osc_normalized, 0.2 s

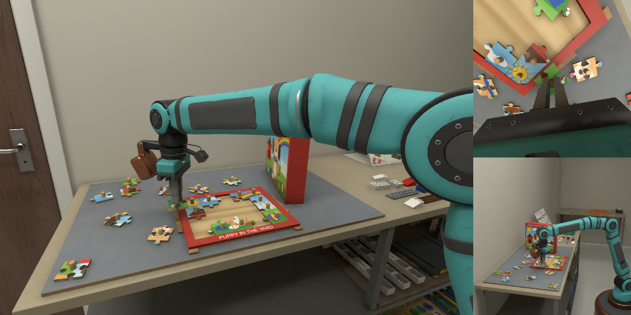R 551 590 76, 0 0 -100, -98 18 0, 10. Camera -70 429 400, 95 0 -31, 0 -100 1

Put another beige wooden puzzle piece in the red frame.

[-0.098, -0.101, 0.001, 0.001, 0.000, 0.540, 0.99]
